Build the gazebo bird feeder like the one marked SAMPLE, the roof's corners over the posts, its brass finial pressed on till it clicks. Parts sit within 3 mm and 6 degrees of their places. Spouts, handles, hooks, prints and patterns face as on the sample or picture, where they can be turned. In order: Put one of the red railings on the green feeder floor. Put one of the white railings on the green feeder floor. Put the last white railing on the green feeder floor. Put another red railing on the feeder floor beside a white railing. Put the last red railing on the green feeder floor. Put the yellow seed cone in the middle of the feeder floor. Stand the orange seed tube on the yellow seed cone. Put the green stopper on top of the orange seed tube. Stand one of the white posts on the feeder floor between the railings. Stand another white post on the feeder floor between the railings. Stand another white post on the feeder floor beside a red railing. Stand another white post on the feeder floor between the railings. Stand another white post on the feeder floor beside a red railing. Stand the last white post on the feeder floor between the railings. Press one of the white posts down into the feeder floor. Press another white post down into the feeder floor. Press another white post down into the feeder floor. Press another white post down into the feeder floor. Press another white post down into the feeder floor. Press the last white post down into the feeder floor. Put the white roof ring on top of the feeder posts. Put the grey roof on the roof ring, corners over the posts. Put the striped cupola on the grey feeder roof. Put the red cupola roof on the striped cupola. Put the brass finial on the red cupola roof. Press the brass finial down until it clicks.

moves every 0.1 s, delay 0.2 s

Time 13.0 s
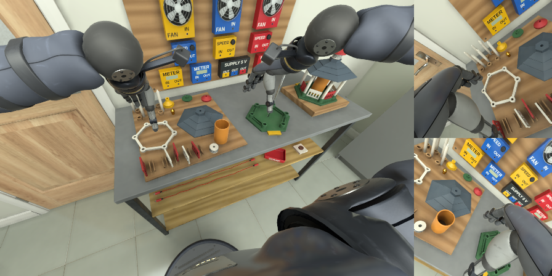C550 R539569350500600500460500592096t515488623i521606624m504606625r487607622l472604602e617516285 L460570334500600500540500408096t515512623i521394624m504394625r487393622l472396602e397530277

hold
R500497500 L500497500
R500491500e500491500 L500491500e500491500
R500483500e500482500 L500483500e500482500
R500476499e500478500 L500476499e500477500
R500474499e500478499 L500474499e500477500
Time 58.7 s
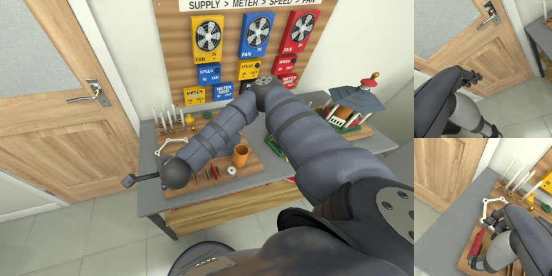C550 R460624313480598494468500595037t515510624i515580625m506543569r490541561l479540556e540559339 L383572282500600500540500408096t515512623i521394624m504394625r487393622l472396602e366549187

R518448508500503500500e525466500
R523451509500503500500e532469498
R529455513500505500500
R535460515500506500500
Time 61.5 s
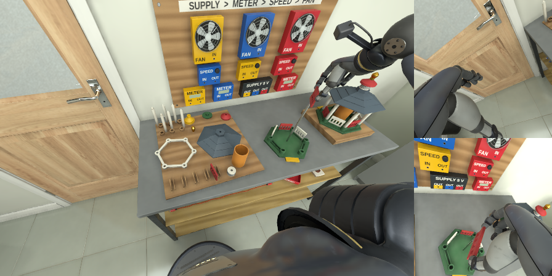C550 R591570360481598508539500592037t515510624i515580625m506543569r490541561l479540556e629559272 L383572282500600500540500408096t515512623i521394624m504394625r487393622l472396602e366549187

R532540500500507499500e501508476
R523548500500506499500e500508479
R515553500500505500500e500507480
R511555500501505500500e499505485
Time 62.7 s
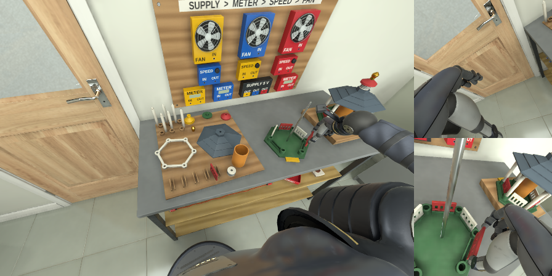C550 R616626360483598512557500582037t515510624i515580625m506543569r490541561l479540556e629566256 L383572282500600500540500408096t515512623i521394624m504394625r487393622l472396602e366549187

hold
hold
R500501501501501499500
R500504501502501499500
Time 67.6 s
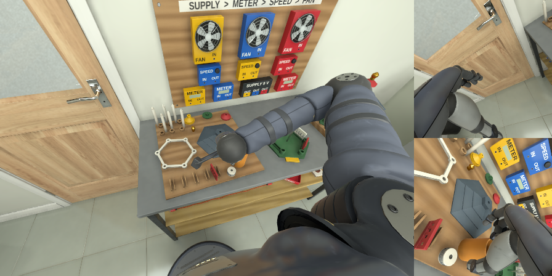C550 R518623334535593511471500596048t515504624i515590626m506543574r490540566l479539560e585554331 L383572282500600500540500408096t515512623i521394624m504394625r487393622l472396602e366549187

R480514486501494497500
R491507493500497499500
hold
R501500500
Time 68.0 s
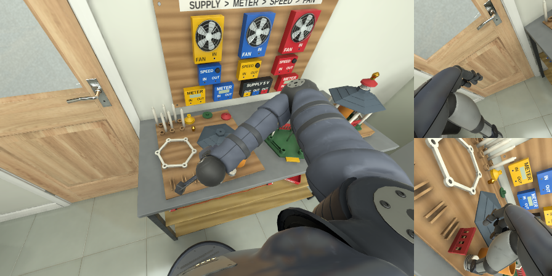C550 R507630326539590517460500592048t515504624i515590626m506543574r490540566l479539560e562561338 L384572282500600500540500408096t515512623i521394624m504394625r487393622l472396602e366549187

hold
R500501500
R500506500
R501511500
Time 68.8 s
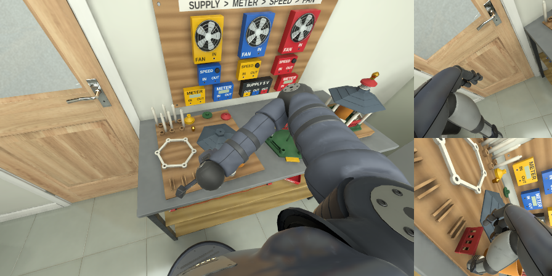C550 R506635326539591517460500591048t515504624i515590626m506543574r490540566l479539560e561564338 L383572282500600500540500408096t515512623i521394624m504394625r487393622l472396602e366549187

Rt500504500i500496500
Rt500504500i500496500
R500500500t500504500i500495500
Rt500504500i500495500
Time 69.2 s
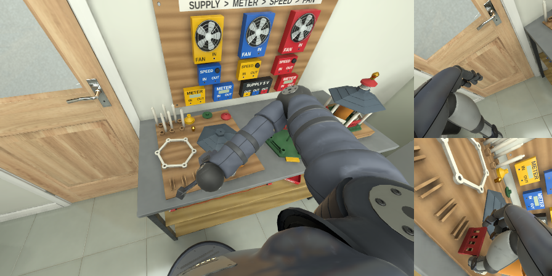C550 R506636326539591517459500591039t515509624i515584626m506543574r490540566l479539560e561565338 L383572282500600500540500408096t515512623i521394624m504394625r487393622l472396602e366549187

Rt500501500i500498500
Rt500503500i500497500m500500498r500500498l500500498
R500498500t500504500i500496500m500500497r500500497
R500489500m500500497l501500497
R501477501t501505500m500500497r500501498l501501498e504484502
R505464503m500500497r500501498l500501498e512474502
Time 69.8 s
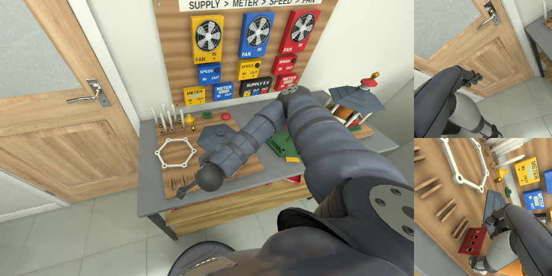C550 R506636326539591517459500591037t515511624i515582626m506543572r490540564l479539558e561565338 L383572282500600500540500408096t515512623i521394624m504394625r487393622l472396602e366549187

R510454508e523469499
R521456515e539469493
R530462522e552471484
R537471528e563478475
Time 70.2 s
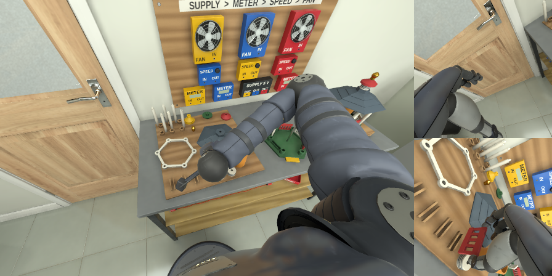C550 R508622328538591517459500591037t515511625i515582626m506543569r490541561l479540556e566555338 L384572282500600500540500408096t515512623i521394624m504394625r487393622l472396602e366549187

R541479531e566489466
R542486533e563496461 Le500499499
R543491533e555501458
R544493533
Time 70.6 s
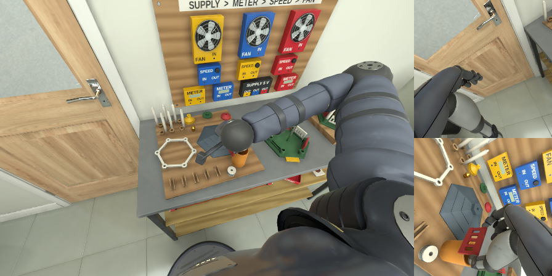C550 R523608339539591517459500591037t515511625i515582626m506543568r490541561l478540555e592546327 L383571282500600500540500408096t515512623i521394624m504394625r487393622l472396602e366549187

R546495531
R547495530
R547495528
R549494524
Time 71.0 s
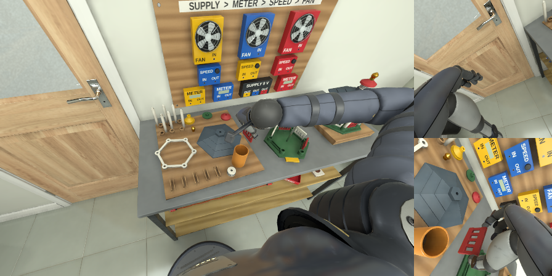C550 R543606353539591517459500591037t515511625i515582626m506543568r490541561l478540555e613549308 L383572282500600500539500408096t515512623i521394624m504394625r487393622l472396602e366549187

R550494519t499504500i501495500r499500499
R550498510e517514458
R547504503e514515460
R538518499
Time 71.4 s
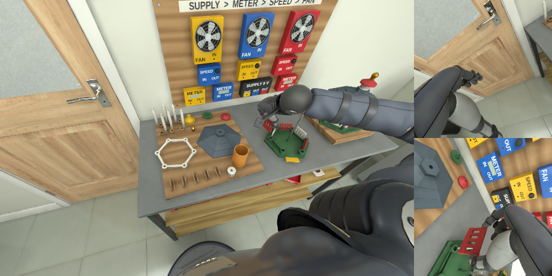C550 R564603363539591517459500591037t515511625i515582626m506543568r490541561l478540555e624553290 L383572282500600500540500408096t515512623i521394624m504394625r487393622l472396602e366549187

R528533499
R516545499
R508549500
R502540500
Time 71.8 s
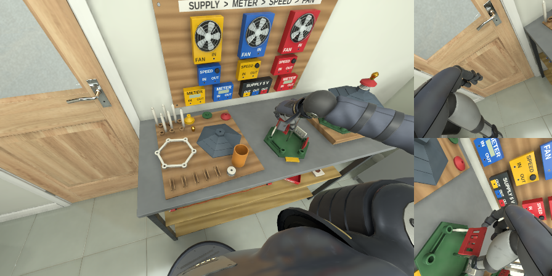C550 R581610364538591517459500591037t514511625i515581626m506543568r490541561l478540555e628557276 L383572282500600500539500408096t515512623i521394624m504394625r487393622l472396602e366549188

R500527499e498501507
R500514499
hold
Rt501505500i500496500
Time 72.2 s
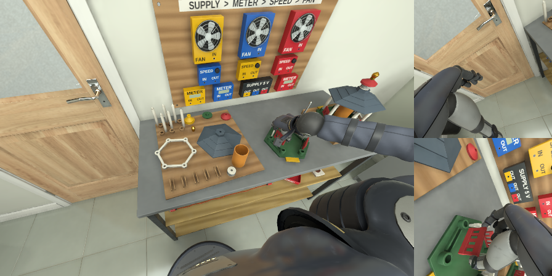C550 R583628363539591517459500591037t514511625i515581626m506543568r490541561l478540555e628556278 L383572282500600500539500408096t515512623i521394624m504394625r487393622l472396602e366549187

hold
hold
R499501501500500501500
R499504501500501502500
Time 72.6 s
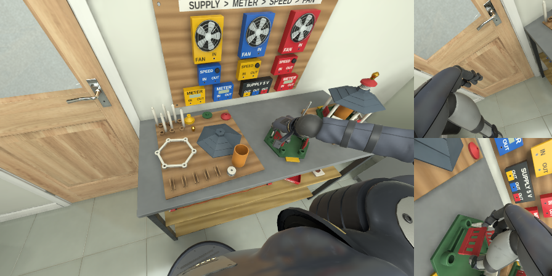C550 R583629363539591517459500591037t515511625i515582626m506543568r490541561l478540555e628556279 L383572282500600500540500408096t515512623i521394624m504394625r487393622l472396602e366549187

R500507500
R500510500
R500512500
R500512500
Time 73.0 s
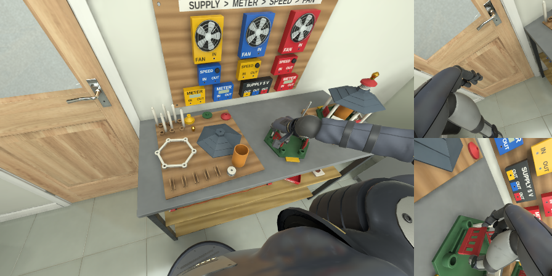C550 R583630363537591517460499592036t515511625i515582626m506543568r490541561l478540555e627556279 L383572282500600500539500408096t515512623i521394624m504394625r487393622l472396602e366549187

R500508499
hold
hold
hold
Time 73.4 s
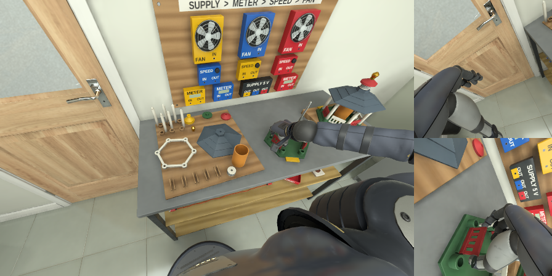C550 R583635363537591517460499592036t515511625i515582626m506543568r490541561l478540555e627556282 L383572282500600500539500408096t515512623i521394624m504394625r487393622l472396602e366549187

R500502501e500496503
R500503501t501503500i500497500e499495505
Rt500501500i500499500
Rt500499500i500501500
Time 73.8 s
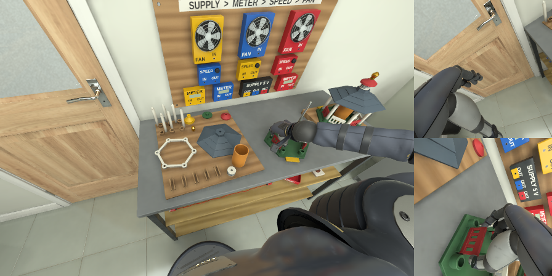C550 R583635364537591517460499592036t515511625i515582626m506543568r490541561l478540555e627556282 L383572282500600500539500408096t515512623i521394624m504394625r487393622l472396602e366549187

R500498500t500498500i500502500
R500497500t500497500i500503500
R499490500t500496500i500504500
R497482501t500495500i500505500m500500503r500500502l500500502
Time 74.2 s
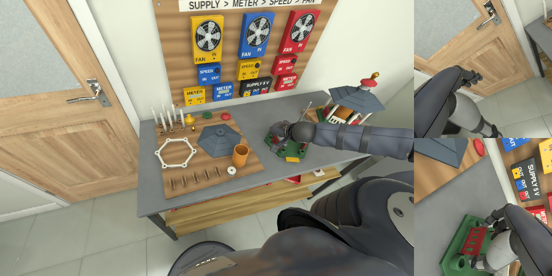C550 R583636364537591517460499592039t515510625i515583626m506543568r490541561l478540555e626555283 L383572282500600500540500408096t515512623i521394624m504394625r487393622l472396602e366549187

R487480505499502503500m500500504r500499503l501499502
R475482511498504505500m500500504l501499503
R463487517497506507500i500501500m500500503r500500502l500500502
R455492521497508508500t500503500i500498500r500500503l500500502
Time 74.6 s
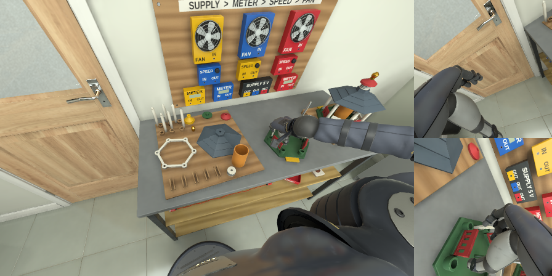C550 R580629365536592516461499592046t515505625i515588626m506543571r490540562l478540557e627555283 L383572282500600500540500408096t515512623i521394624m504394625r487393622l472396602e366549188

R452495522497508509500t500510500i500491500
R452497521497508510500t500510500i500491500
R452499521497509510500t500509500i500490500e470493542
R452500521497509510500t500509500i500489500e466492539
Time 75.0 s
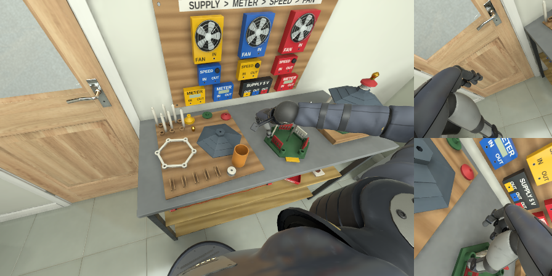C550 R562625373526596509471499596042t515508625i515586626m506543574r490540566l478539559e619553300 L383572282500600500540500408096t515512623i521394624m504394625r487393622l472396602e366549187

R451501521498508510500t500509500i500494500
R452502521499508510500t500500499i500497499
R452502521499508510500t500502499i500492499m500500499r500501498l501500499
R453502520499508510500t500503500i500497500m500500501r500501500l501500500
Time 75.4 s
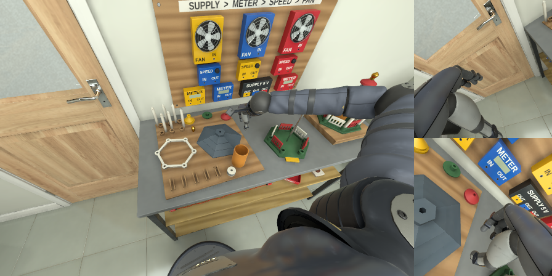C550 R541626382512599502484500599023t515520625i515573626m506543574r490540566l478539560e605550317 L383572282500600500540500408096t515512623i521394624m504394625r487393622l472396602e366549187

R453503520500508510500t500503500i500498500m500501500e463503523
R452503520500508511500t500505499i500497499m500500498r500500498l500500498
R452503520500508511500t500501500i500501500m499500500r500499500l500500501
R453504520500508510500m500500501r500500501l500500501
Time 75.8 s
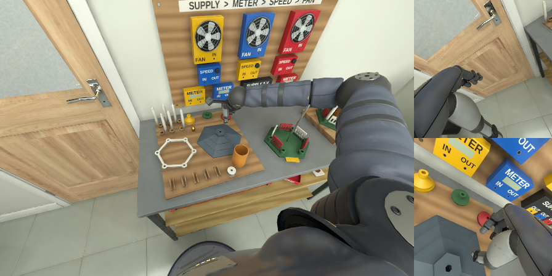C550 R522627390499600500495500600019t515522624i515569625m506543574r490541566l479539559e589552329 L383572282500600500540500408096t515512623i521394624m504394625r487393622l472396602e366549187

R453505520501508510500
R453505520502508510500e458510511
R453505520502509510500
R456505518502508510500
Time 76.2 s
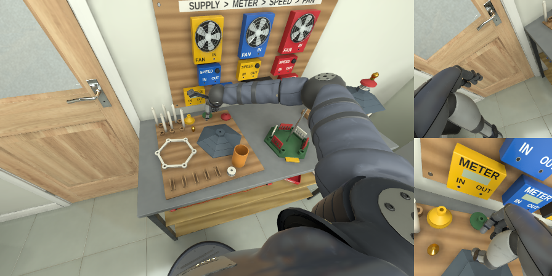C550 R498629400482598501509500600018t515524624i515570625m506544574r490540566l479539560e572556336 L383572282500600500540500408096t515512623i521394624m504394625r487393622l472396602e366549187

R466506514502506508500
R478506510501504505500
R490504505501502502500
hold
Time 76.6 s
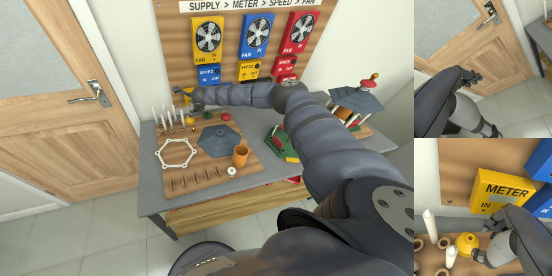C550 R481631408470595506519500598018t515524624i515570625m507544574r490540566l479539560e555562339 L384573282500600500540500408096t515512623i521394624m504394625r487393622l472396602e366549187

hold
hold
R501506500 Le499505502
R501512500500501500500
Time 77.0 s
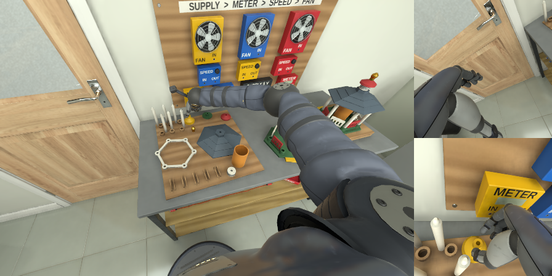C550 R476633410467594508522500598018t515524624i515570625m507544574r490540566l479539560e552564339 L383573282500600500540500408096t515512623i521394624m504394625r487393622l472396602e366549187

R501514500
R500510500500500501500t500504500i500496500
R500507499t500505500i500495500
R500504500t500505500i500495500
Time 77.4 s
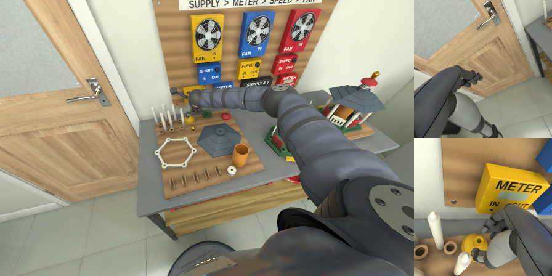C550 R477635410467594508522500597018t515524624i515570625m507544574r490540566l479539560e551565339 L384571282500600500540500408096t515512623i521394624m504394625r487393622l472396602e366549188

Rt500504500i500495500
Rt500504500i500495500
Rt499504500i500494500
Rt500501499i500497499
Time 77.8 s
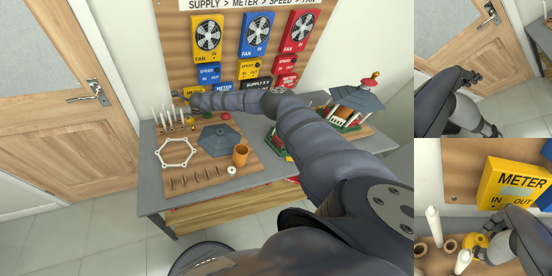C550 R477637410466594508522500598010t515529624i515564626m507544574r490540566l479539560e551567339 L383571282500600500539500408096t515512623i521394624m504394625r487393622l472396602e366549188

Rt501503499i501495498m500500498r500500498l500500498
Rm500500497r500500497
Rt501507499i501495499m500500497r500500497l501500497
Rt500507499m500500497r500500497
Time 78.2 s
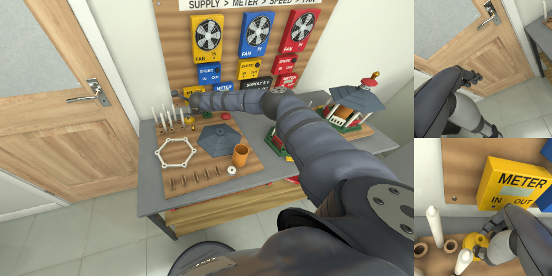C550 R477637410466594508522500598008t515530624i515562626m507544574r490540566l479539560e551567339 L383571282500600500539500408096t515512623i521394624m504394625r487393622l472396602e366549188

R500498500
R500490500t500505499m500500498r500501498l500501498
R502481499
R511476497
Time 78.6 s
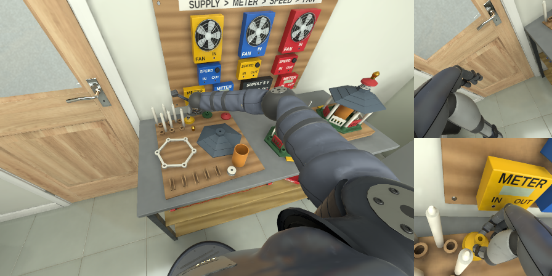C550 R477637410466594508522500598007t515531625i516562626m507544570r490540562l479539556e551566339 L383571282500600500540500408096t515512623i521394624m504394625r487393622l472396602e366549188

R521474494
R533473490e539482497
R541473488e545480494
R545474486e549482489
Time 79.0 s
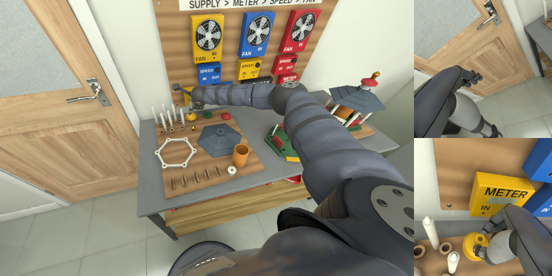C550 R481628408466594508522500597007t515531625i516562626m507544569r490541561l479540555e559562339 L384571282500600500539500408096t515512623i521394624m504394625r487393622l472396602e366549188

R546475486e547485486
R546475487
R546476486
R546476486
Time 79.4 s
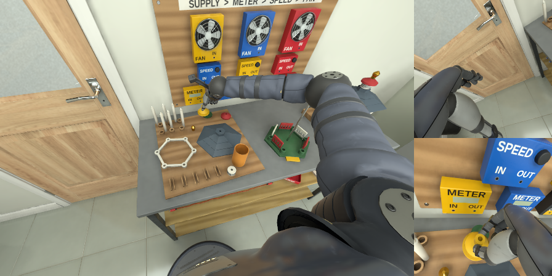C550 R497618403466594508522500597007t515531625i516562626m507544569r490541561l479540555e579554334 L383571282500600500539500408096t515512623i521394624m504394625r487393622l472396602e366549188

R546476486
R546476486
R546476487
R546477487
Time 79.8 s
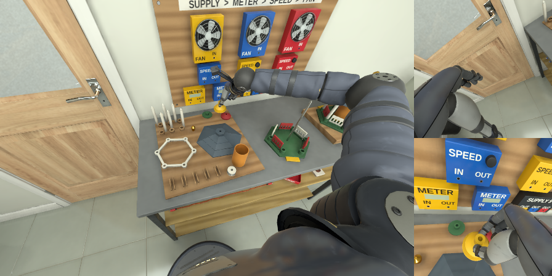C550 R519606396466594508522500597007t515531625i516562626m507544569r490541561l479540555e598550324 L383571282500600500539500408096t515512623i521394624m504394625r487393622l472396602e366549188

R545477486
R546478486t502505499m500500499
R546477486
R546477486
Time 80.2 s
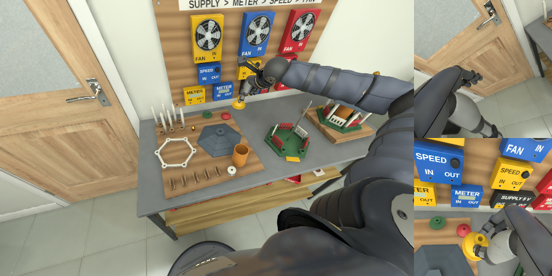C550 R539596390466594508522500598007t515531625i516562626m507544569r490541561l479540555e612550309 L383571282500600500539500408096t515512623i521394624m504394625r487393622l472396602e366549188

R546477487
R547479486
R547479486
R547479486e510510470
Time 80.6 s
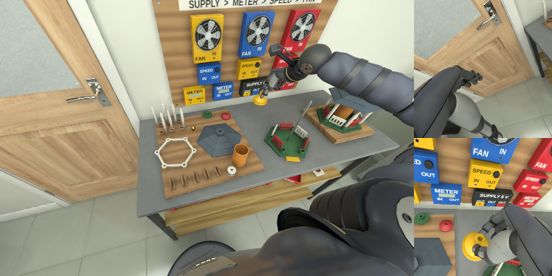C550 R559586384466594508522500598007t516531625i516562626m507544568r490541561l479540555e622551294 L383571282500600500540500408096t515512623i521394624m504394625r487393622l472396602e366549188

R547479486e509513473
R547481486
R547484486
R542488488
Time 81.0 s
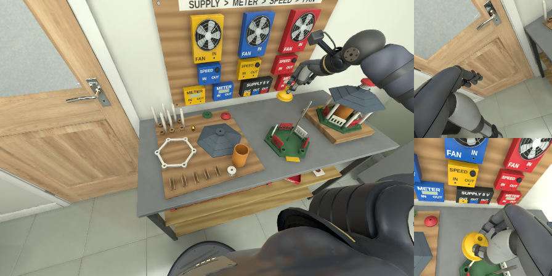C550 R580577377466594508522500598007t516531625i516562626m507544568r490541561l479540555e627555281 L383571282500600500539500408096t515512623i521394624m504394625r487393622l472396602e366549188

R535494490
R522503494
R510510497
R503509499
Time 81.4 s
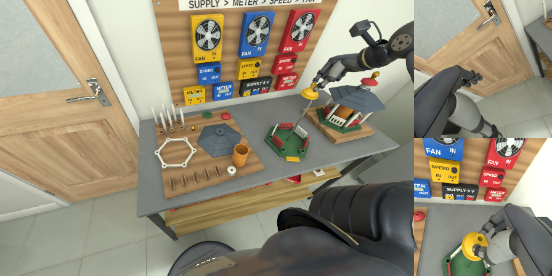C550 R598572372466594508522500598007t516531625i516562626m507544568r490541561l479540555e629558272 L383571282500600500539500408096t515512623i521394624m504394625r487393622l472396602e366549188

hold
hold
hold
R500503500
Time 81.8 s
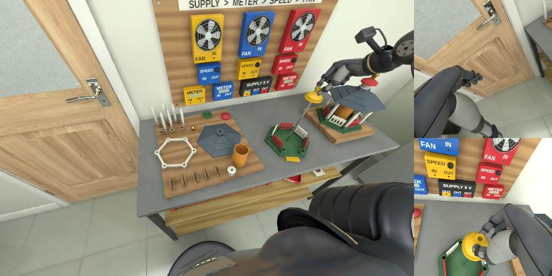C550 R601575371466594508522500598007t516531625i516562626m507544568r490541561l479540555e629559270 L383571282500600500540500408096t515512623i521394624m504394625r487393622l472396602e366549188

R500506500501500500500
R501507500
R501507500
R500507500
R500506500
